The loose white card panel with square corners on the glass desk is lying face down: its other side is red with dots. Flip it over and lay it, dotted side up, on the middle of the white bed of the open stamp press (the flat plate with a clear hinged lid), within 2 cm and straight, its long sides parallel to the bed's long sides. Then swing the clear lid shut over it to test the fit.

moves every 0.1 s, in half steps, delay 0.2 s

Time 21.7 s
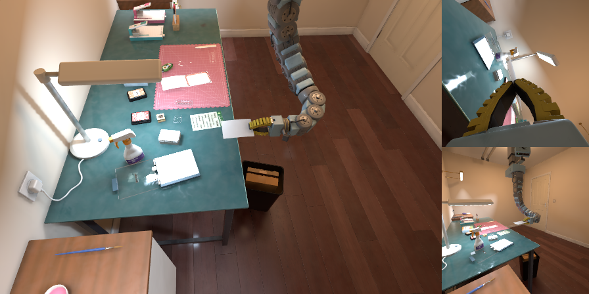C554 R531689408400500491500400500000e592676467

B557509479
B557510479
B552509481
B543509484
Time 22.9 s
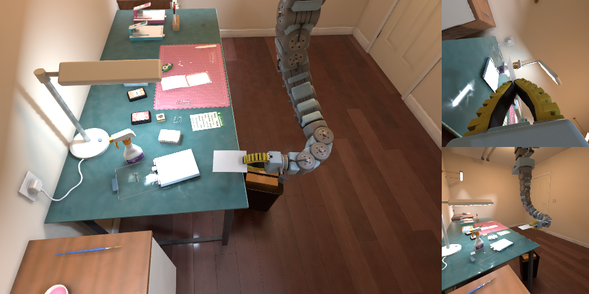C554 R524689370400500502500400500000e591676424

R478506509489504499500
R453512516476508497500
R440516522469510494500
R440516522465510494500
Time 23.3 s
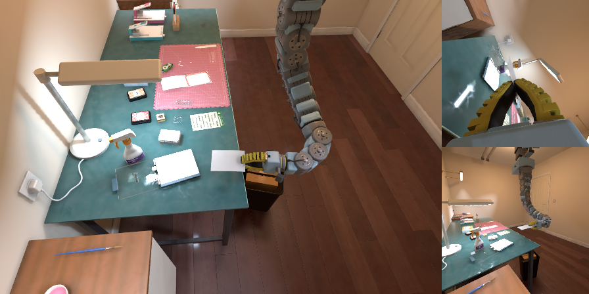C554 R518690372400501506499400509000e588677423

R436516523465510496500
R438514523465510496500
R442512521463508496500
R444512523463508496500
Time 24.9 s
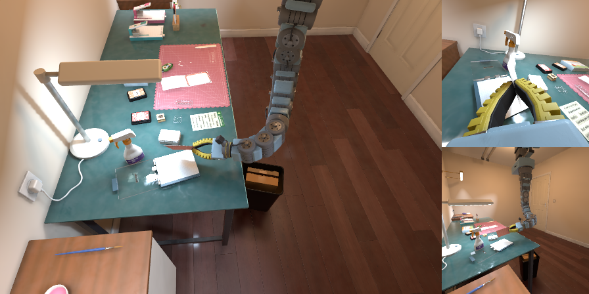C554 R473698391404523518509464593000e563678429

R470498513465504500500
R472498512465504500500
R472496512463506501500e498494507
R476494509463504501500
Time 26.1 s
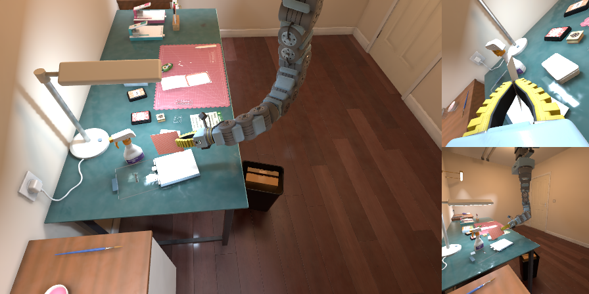C554 R458695396407537503521545587000e560674433

R499496498465502494500
R503494495465502494500
R505494494464502492500
R508494493464502492500
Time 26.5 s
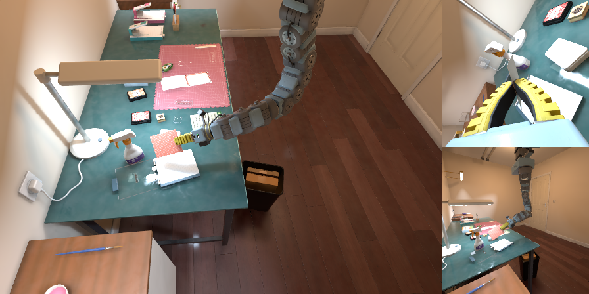C554 R457693395409541495525566570000e563672432

R512496490464502492500
R516498489466502489500
R517496489465502487500
R521496486465502487500
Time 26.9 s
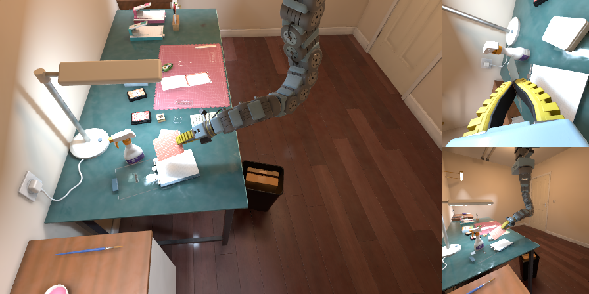C554 R461692393412545483533582547000e567670431

R527500484467502487500
R527508484468502484500
R512532484473502487500
R494554481480500489500
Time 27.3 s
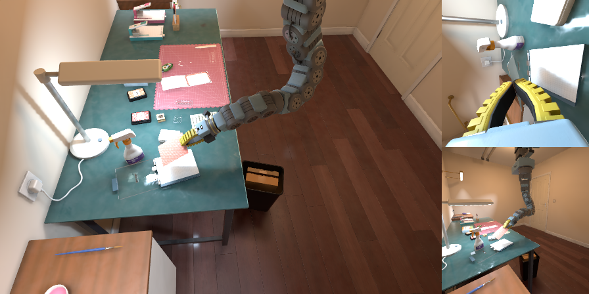C554 R466693390417549474542587526000e571668432

R485562484489500493500
R481552493
R491532497499498498500
R496510501
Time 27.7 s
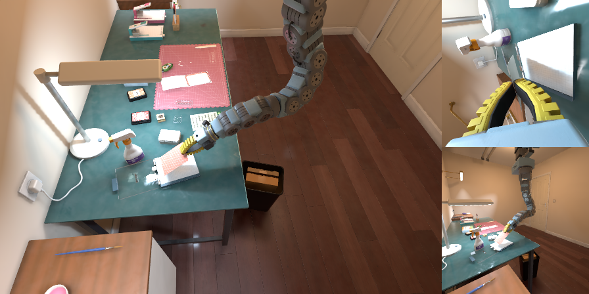C554 R463705387419550470547587517000e568672430

hold
hold
hold
hold
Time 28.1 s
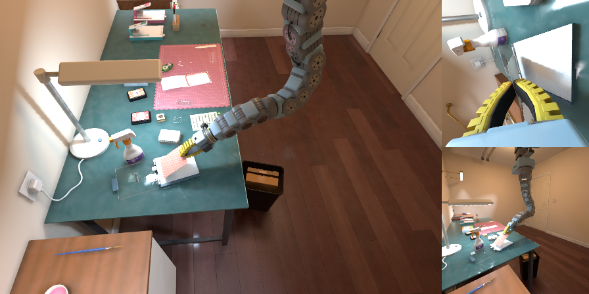C554 R462706387419550469547586518000e567672431

R490522501
R480544502
R488548503499500502500
R504546505497500505500
R514542506
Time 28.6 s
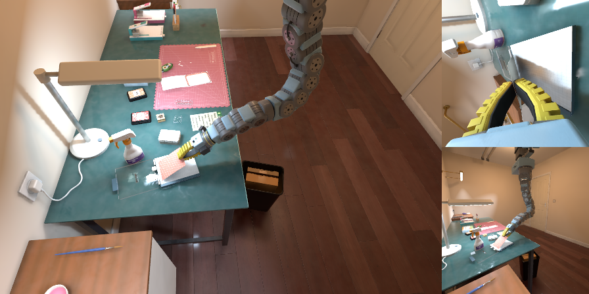C554 R460713387418549470546587517000e564675430

R514536504499500502510
R507520504
hold
hold
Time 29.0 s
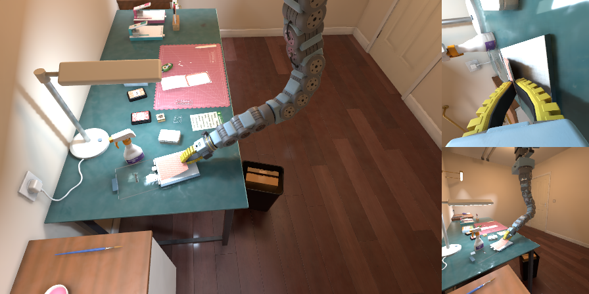C554 R462720388417547469544588516017e567677429

R499500498501500498500
R502502501505500488500e487498514
R507502502508500477500
R508500506512500469503
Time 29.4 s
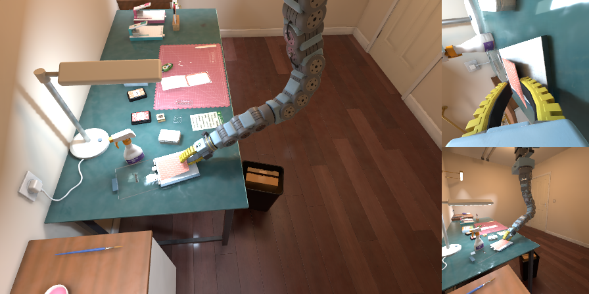C554 R463721388419551470547586518017e566677431

R509500502513500467500
R509502502515500464500
R507502502514500463500
R504506501514500463500
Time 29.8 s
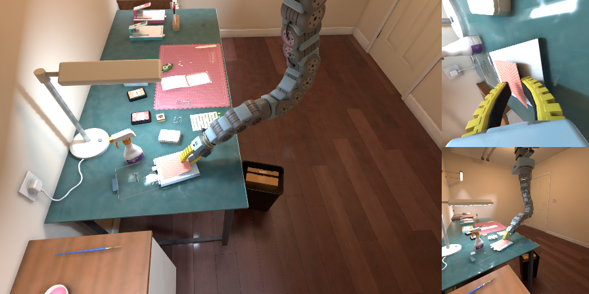C554 R464721389434571475566571525022e558674432

R502506499515500464500
R500502500515502464500
R501504502514502463500
R500504500514500463500
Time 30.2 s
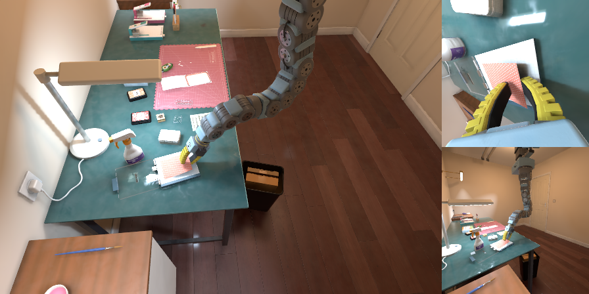C554 R465722389455588483582548531022e545671426

R502506499514500463504
R502506501514500463500
R502506501514500463503
R502506501513500465500
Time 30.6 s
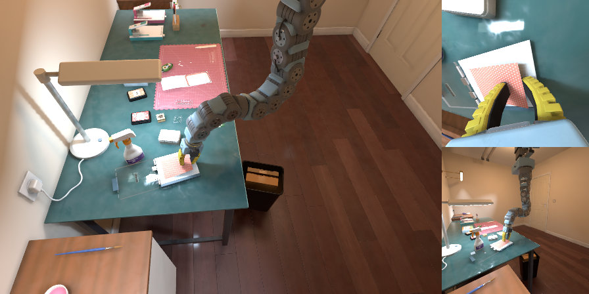C554 R465723389480598492591522534027e530666419

R502504501510500472500
R505506503508500483500
R501506502502500493500
R502506501
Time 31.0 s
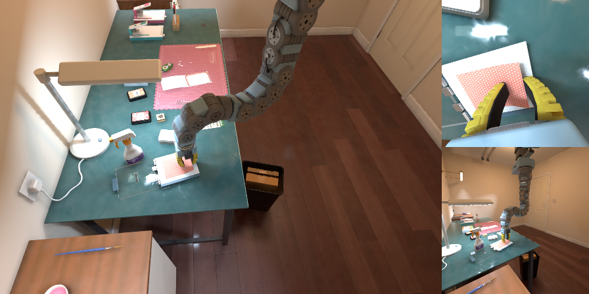C554 R466725389498600500594502535031e518663414

hold
hold
R502502501
R502500501
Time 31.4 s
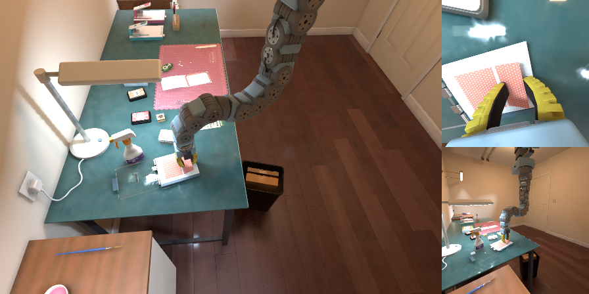C554 R466725389499600500594501535031e518663413

R502494501500500500500
R500486500499500502506
R500474500495500512500
R502466501494500521509
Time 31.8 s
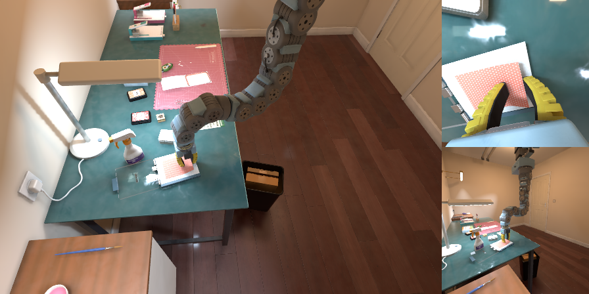C554 R466723389499600499594502535036e518663414

R507470502491500526500
R499470498488500531509
R502474499488500531500
R500472500488500531504
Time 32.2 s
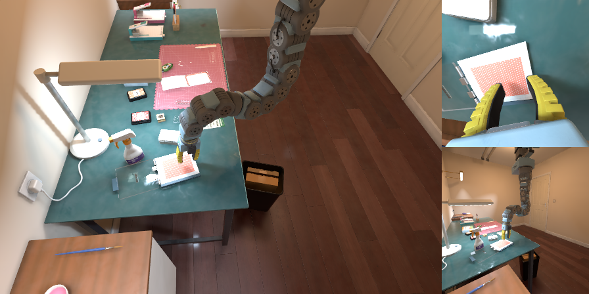C554 R467716390480598492592522534056e530664418

R501480502491500526500
R500484500494500521500
R498490499
hold
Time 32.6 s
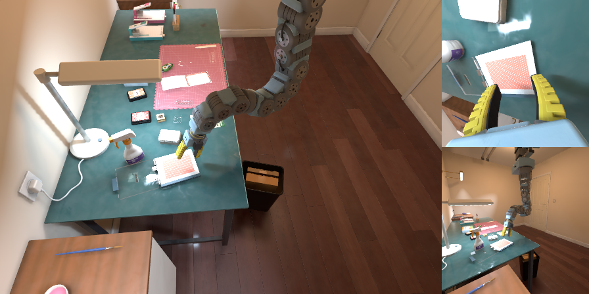C554 R467711390462591486586541532061e541666423

hold
hold
hold
B505501499
B516504496
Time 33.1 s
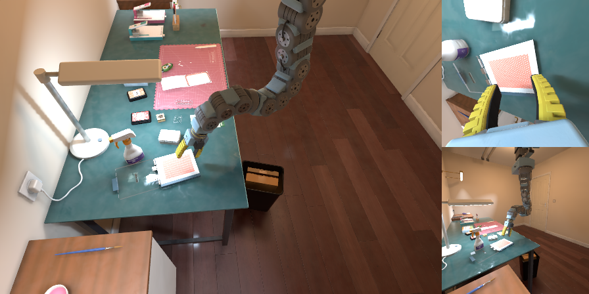C554 R467711390461591485585542532061e542666424

B528507494
R501500496 B538509492
B546512490
B553514488
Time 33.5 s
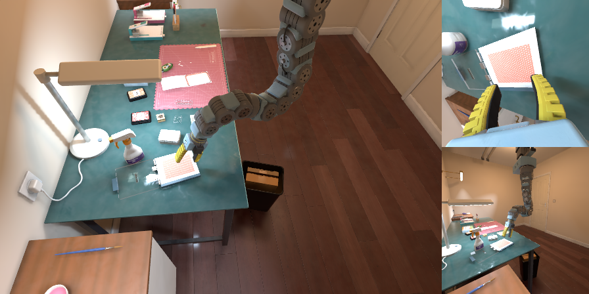C554 R466711380461591486586542530061e542666413

B559515487
B561517486
B560518486
B559518486
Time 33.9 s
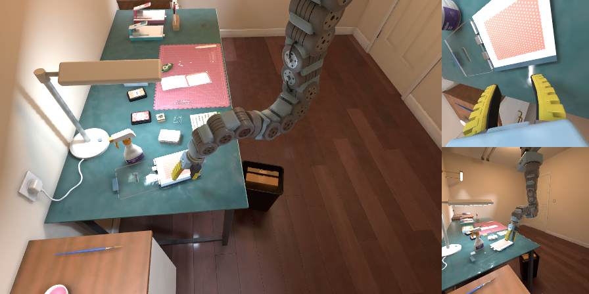C554 R466711358460591487587542527061e543666387

B555517487
B549516489
B541514491
B533511493
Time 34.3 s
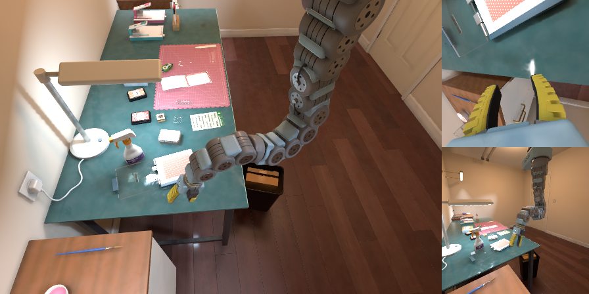C554 R465711336460591489588542523061e543666363

B523508495
B511505497
hold
hold
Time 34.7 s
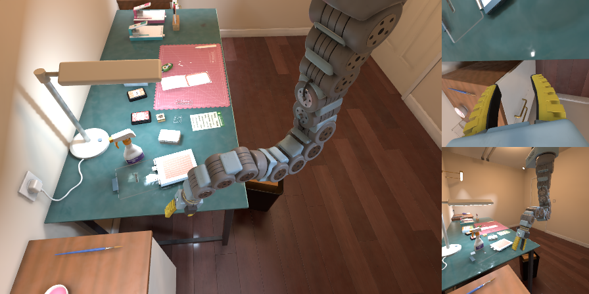C554 R465711326459591490588542522061e544666352

hold
hold
hold
R482504497502488501500
R464508492507478504503
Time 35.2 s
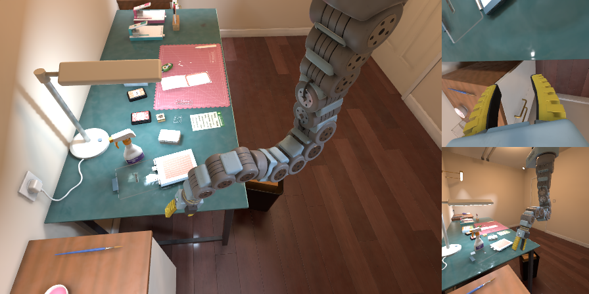C554 R465711327459591490588542522061e544666352

R453508489510472505500
R451508489510468505504
R446508493510466505500
R446508495510466505500
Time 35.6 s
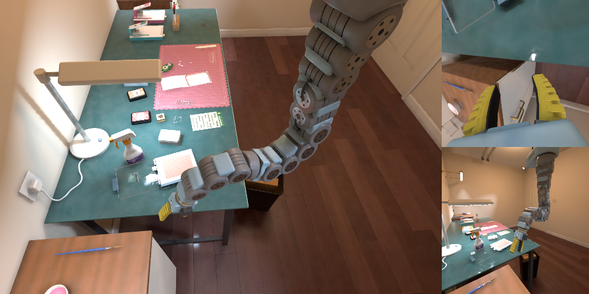C554 R457713325459591489582542540066e534667354

R448508499511466507500
R446508501511466507504
R443504504509468508500
R442504509511468509500
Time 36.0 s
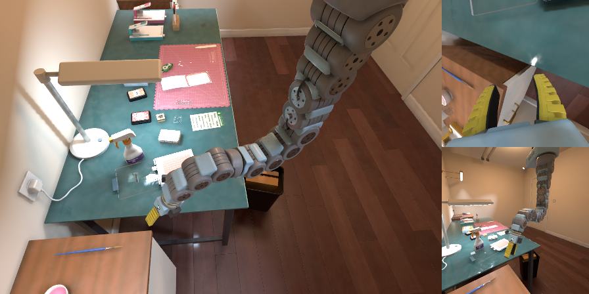C554 R445716324459590486567540563070e522666358

R445506510511466509500
R443500511511466509503
R442502517511468509500
R443502519512468511500
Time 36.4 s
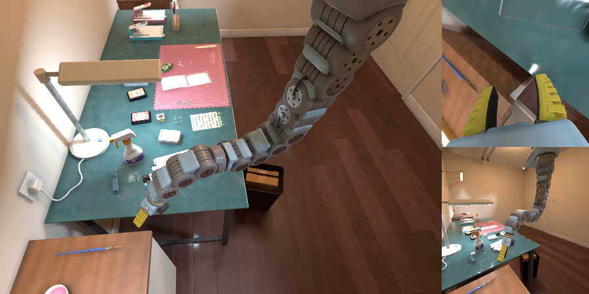C554 R431717327458589483544536582074e510664362

R440500524514468511500
R441498528514468511500
R443498533514470511500
R442496536514470513500
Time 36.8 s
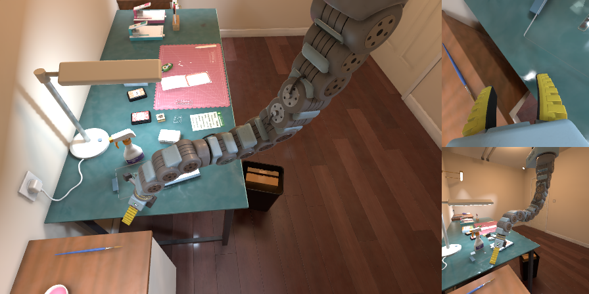C554 R419718331456588481523531592074e499661366

R440494538514468513500
R445496546514470511500
R444492552516470512500
R445492554517470514500
